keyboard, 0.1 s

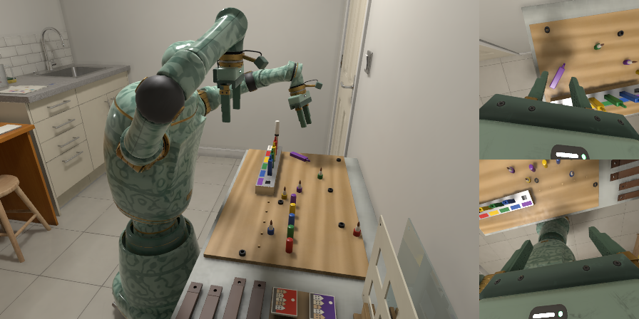R -23 249 824, 0 100 0, -21 0 -98, 110. L 269 417 1210, 29 94 -20, -55 0 -83, 42. Base. Camera 590, 0 43 90, 100 1 0

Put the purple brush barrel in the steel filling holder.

L> a1 f8 s1 i2 e2 j3
